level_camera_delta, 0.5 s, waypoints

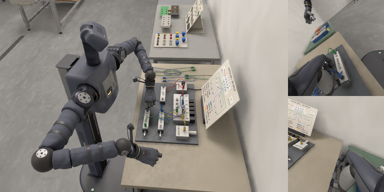R -10 1007 693, 4 94 34, 99 0 -12, 12, tips 17 28 106, 17 66 108, 6 44 74, -10 40 66, -21 39 59. L -25 1168 1204, -4 100 -7, 2 7 100, 0, tips 18 -37 104, 19 -56 106, 7 -45 62, -10 -43 56, -22 -42 51. Base. Camera 1250, -3 66 75, 100 4 0

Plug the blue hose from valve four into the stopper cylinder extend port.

R501500500500500500499t500500500i500500500m499500500r500500500l500500500 L500499503501500501500t501495499i501506498m500501501r500501500l500500500
